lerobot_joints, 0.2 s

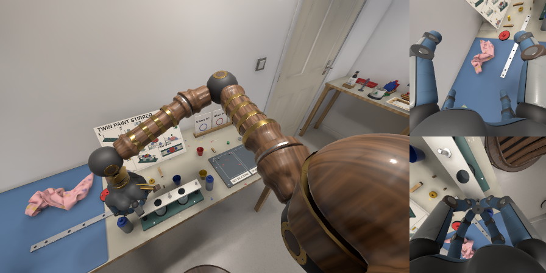R joints 17 95 -103 121 87 -77 -2, 472 68 148, 1 0 -100, -26 97 0, 22, tips 0 -20 178, 21 0 178, 0 22 178, -21 0 178. L joints 105 53 -65 116 -81 79 -119, 556 537 310, 66 -53 -54, -56 -82 12, 195, tips 0 110 179, 110 0 179, 0 -110 179, -110 0 179. Torso joints 343. Base. Camera 108 -36 773, 64 -35 -68, -48 -88 0
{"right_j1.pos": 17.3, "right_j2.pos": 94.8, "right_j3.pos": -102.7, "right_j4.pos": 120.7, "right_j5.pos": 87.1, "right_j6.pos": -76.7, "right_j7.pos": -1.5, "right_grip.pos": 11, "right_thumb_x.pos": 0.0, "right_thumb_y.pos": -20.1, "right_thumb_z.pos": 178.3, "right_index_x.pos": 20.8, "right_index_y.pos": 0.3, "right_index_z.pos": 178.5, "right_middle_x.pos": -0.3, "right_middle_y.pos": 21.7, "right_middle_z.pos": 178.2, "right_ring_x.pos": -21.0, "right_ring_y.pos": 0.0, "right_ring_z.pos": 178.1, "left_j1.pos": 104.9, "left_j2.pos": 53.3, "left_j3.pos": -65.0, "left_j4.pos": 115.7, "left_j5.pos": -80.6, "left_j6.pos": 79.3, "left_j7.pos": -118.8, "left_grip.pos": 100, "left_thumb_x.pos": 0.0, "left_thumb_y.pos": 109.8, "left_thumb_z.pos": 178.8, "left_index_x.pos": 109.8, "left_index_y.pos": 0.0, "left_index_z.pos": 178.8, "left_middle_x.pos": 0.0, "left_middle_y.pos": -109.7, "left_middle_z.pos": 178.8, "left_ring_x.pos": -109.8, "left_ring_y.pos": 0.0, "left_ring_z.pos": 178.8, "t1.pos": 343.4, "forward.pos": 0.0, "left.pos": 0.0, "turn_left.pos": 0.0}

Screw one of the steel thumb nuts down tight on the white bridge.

{"right_j1.pos": 17.3, "right_j2.pos": 94.5, "right_j3.pos": -103.0, "right_j4.pos": 120.7, "right_j5.pos": 86.7, "right_j6.pos": -76.6, "right_j7.pos": -1.5, "right_grip.pos": 4, "right_thumb_x.pos": 0.0, "right_thumb_y.pos": -8.5, "right_thumb_z.pos": 171.7, "right_index_x.pos": 3.1, "right_index_y.pos": 0.3, "right_index_z.pos": 168.7, "right_middle_x.pos": -0.3, "right_middle_y.pos": 4.8, "right_middle_z.pos": 168.6, "right_ring_x.pos": -4.0, "right_ring_y.pos": -0.1, "right_ring_z.pos": 168.6, "left_j1.pos": 104.9, "left_j2.pos": 53.3, "left_j3.pos": -65.0, "left_j4.pos": 115.7, "left_j5.pos": -80.6, "left_j6.pos": 79.3, "left_j7.pos": -118.8, "left_grip.pos": 100, "left_thumb_x.pos": 0.0, "left_thumb_y.pos": 109.8, "left_thumb_z.pos": 178.8, "left_index_x.pos": 109.9, "left_index_y.pos": 0.0, "left_index_z.pos": 178.8, "left_middle_x.pos": 0.0, "left_middle_y.pos": -109.9, "left_middle_z.pos": 178.8, "left_ring_x.pos": -109.9, "left_ring_y.pos": 0.0, "left_ring_z.pos": 178.8, "t1.pos": 343.4, "forward.pos": 0.0, "left.pos": 0.0, "turn_left.pos": 0.0}
